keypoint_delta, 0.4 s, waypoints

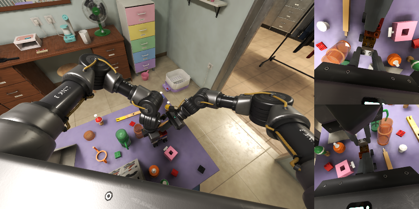R 31 635 304, -70 62 -35, -45 0 90, 0. L -31 653 265, 0 100 0, 44 0 -90, 31. Base. Camera 751, 0 80 60, 100 0 0

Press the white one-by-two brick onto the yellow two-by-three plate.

R500500500502500496498500504 L501503500486501528513501473 B500500500
